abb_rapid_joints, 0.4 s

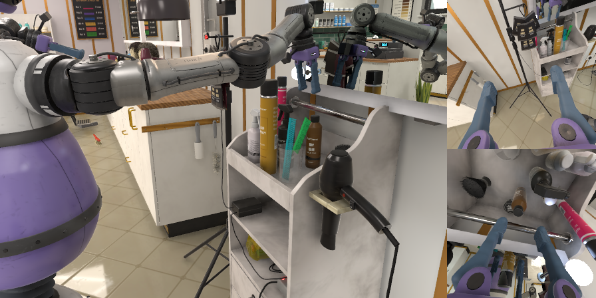R joints 96 55 -69 44 -114 99 -145, 578 -639 1081, 16 -16 -97, 77 64 2, 52. L joints 57 32 -22 133 -111 79 20, 436 84 1197, 55 -76 -35, -81 -58 1, 100. Torso joints 216. Camera -551 -704 1246, 91 28 -31, 29 -96 -3
T_ROB_R: MoveAbsJ [96.0,54.6,-69.5,43.8,-113.5,98.8,-144.7], vmax, fine, tool0;
T_ROB_R: g_MoveTo 52.4;
T_ROB_L: MoveAbsJ [56.6,32.5,-22.2,132.8,-111.5,79.4,20.1], vmax, fine, tool0;
T_ROB_L: g_MoveTo 100.0;
Set_torso [215.6];

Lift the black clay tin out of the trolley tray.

T_ROB_R: MoveAbsJ [91.2,58.4,-68.8,45.7,-109.3,91.5,-165.0], vmax, fine, tool0;
